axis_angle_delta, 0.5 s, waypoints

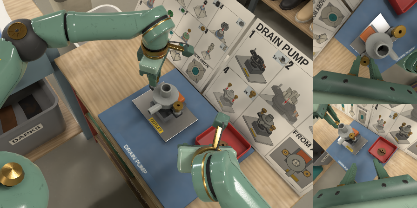R 513 -118 197, 43 33 -84, 60 -80 -1, 50. L 638 112 138, 0 -2 -100, -95 -31 1, 25. Base. Camera 255 -184 831, 40 30 -87, 62 -78 2

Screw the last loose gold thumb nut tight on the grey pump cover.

right position: -0.1 0.0 0.0
left position: -0.2 0.2 0.0; rotation: 0.00 -0.02 -1.00 63.0; gripper: 0.0
